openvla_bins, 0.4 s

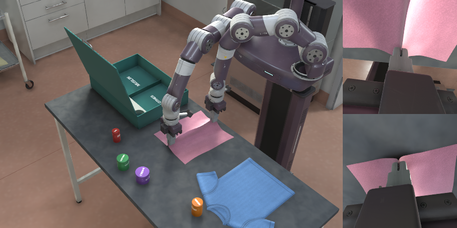R -1 121 1787, 0 75 66, -59 -54 60, 2. L 199 22 1896, -1 75 66, -59 -54 60, 2. Base. Camera 1317, 0 -75 -66

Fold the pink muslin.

137 110 100 127 132 133 4 141 114 97 131 131 135 6 128 128 128
